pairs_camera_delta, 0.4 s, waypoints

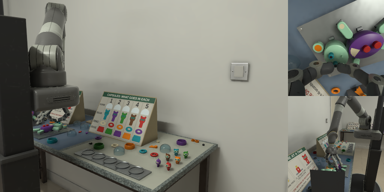R -558 162 1491, -13 96 26, -88 1 -47, 5, tips 0 -16 158, 30 116 164, 0 12 160, -30 116 164. Base. Camera 441, 1 -99 -15

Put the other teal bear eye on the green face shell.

position x=+0 y=+0 z=+0 rotation rx=+0.0 ry=+0.7 rz=+0.4 grip=+5 thumb thumb_x=+0 thumb_y=-3 thumb_z=+0 index index_x=+0 index_y=+0 index_z=+0 middle middle_x=+0 middle_y=+3 middle_z=+0 ring ring_x=+0 ring_y=+1 ring_z=+0 | base forward=+1 left=+0 turn_left=+0.0
